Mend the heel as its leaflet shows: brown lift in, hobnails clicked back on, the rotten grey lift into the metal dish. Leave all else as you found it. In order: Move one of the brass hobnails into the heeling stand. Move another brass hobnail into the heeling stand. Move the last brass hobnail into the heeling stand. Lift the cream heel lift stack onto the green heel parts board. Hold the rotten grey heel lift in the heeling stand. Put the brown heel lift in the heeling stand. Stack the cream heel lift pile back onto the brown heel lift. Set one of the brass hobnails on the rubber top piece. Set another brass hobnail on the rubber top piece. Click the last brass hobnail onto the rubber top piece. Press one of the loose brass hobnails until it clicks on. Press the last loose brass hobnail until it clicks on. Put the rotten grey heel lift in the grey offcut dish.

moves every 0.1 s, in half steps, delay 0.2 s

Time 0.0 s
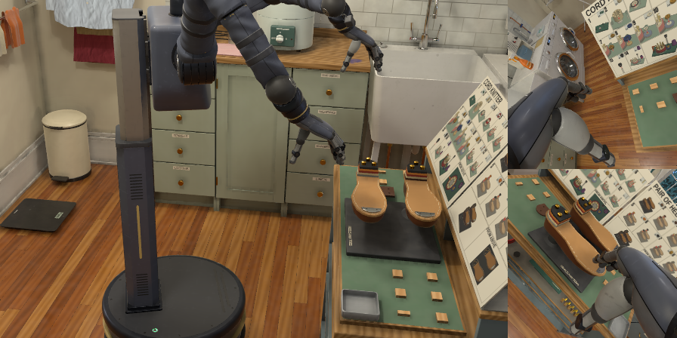C527 R548669605500600500598500518096t515488623i521606624m504606625r487607622l472604602e477559613 L593642719500600500402500482096t515512623i521394624m504394625r487393622l472396602e524596783

hold
B501500496
B505500487
B509500473
R501502497 L503502496 B513500460
B517499449
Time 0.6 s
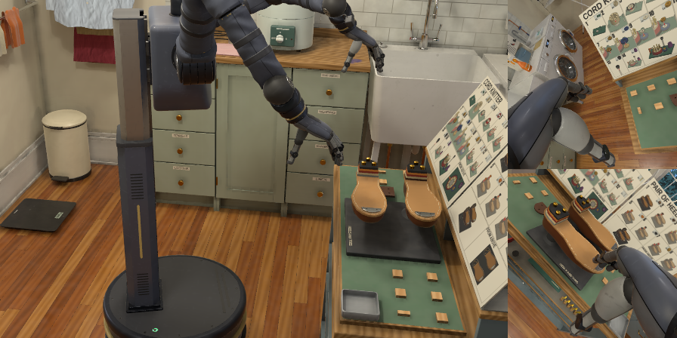C527 R545668601500600500599500514096t515488623i521606624m504606625r487607622l472604602e475559612 L595642714500600500401500486096t515512623i521394624m504394625r487393622l472396602e529596780

B521499439
R499500498 L501500497 B523499433
B525498429
L499500498 B525498426
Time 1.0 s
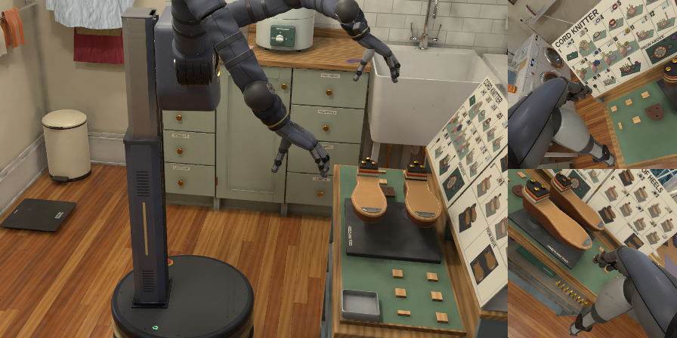C527 R532669585500600500600500496096t515488623i521606624m504606625r487607622l472604602e465559609 L601642686500600500400500504096t515512623i521394624m504394625r487393622l472396602e548596763

R499500498 B525498428
B524498432
B522499436
B519499444
